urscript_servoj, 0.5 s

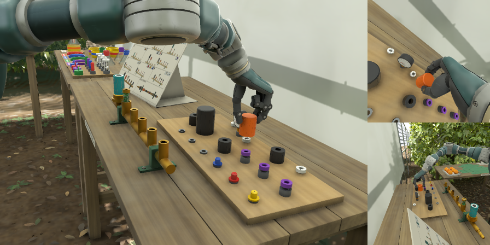R joints 107 50 -115 96 -114 56 -116, 635 -222 102, -1 0 -100, 99 -13 -1, 34, tips 15 21 124, 24 70 125, 7 71 125, -10 40 59, -21 40 54. Torso joints 661. Base. Camera 95 -815 369, 48 81 -34, 87 -49 4
servoj([1.8639, 0.8756, -2.0144, 1.6762, -1.9900, 0.9844, -2.0319])
rq_move(164)
set_thumb([0.015, 0.021, 0.124])
set_index([0.024, 0.070, 0.125])
set_middle([0.007, 0.071, 0.125])
set_ring([-0.010, 0.040, 0.059])
set_little([-0.021, 0.040, 0.054])
set_torso([0.661])
set_base([0.000, 0.000, 0.0000])

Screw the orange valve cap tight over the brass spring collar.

servoj([1.9915, 0.8595, -1.9723, 1.9160, -1.8600, 1.0001, -2.1752])
rq_move(204)
set_thumb([0.016, 0.035, 0.121])
set_index([0.023, 0.063, 0.123])
set_middle([0.006, 0.062, 0.123])
set_ring([-0.010, 0.042, 0.056])
set_little([-0.021, 0.041, 0.052])
